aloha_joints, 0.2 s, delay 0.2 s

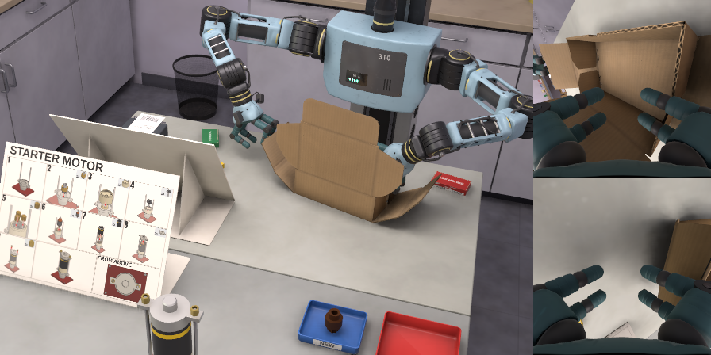R joints 116 73 -116 116 -65 67 132, 427 -215 55, 5 44 -90, 8 89 45, 41, tips 19 -29 113, 19 29 113, -19 29 113, -19 -29 113. L joints 86 57 -83 97 126 -71 -63, 474 125 87, -9 -68 -73, 10 72 -68, 40, tips 19 28 113, 19 -28 112, -19 -28 112, -19 29 113. Torso joints 601. Base. Camera 2009 495 1124, -76 -33 -56, -42 91 3
[1.494, 0.992, -1.448, 1.697, 2.191, -1.240, -1.101, 0.36, 0.019, 0.028, 0.113, 0.019, -0.028, 0.112, -0.019, -0.028, 0.112, -0.019, 0.029, 0.113, 2.022, 1.274, -2.028, 2.032, -1.136, 1.161, 2.308, 0.37, 0.019, -0.029, 0.113, 0.019, 0.029, 0.113, -0.019, 0.029, 0.113, -0.019, -0.029, 0.113, 0.601, 0.000, 0.000, 0.000]

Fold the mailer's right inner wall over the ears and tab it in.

[1.468, 0.996, -1.447, 1.690, 2.212, -1.223, -1.126, 0.38, 0.019, 0.033, 0.114, 0.019, -0.029, 0.113, -0.019, -0.029, 0.113, -0.019, 0.034, 0.115, 2.025, 1.061, -2.030, 2.012, -1.081, 1.041, 2.482, 0.36, 0.019, -0.029, 0.113, 0.019, 0.029, 0.112, -0.019, 0.029, 0.113, -0.019, -0.029, 0.113, 0.600, 0.000, 0.000, 0.000]
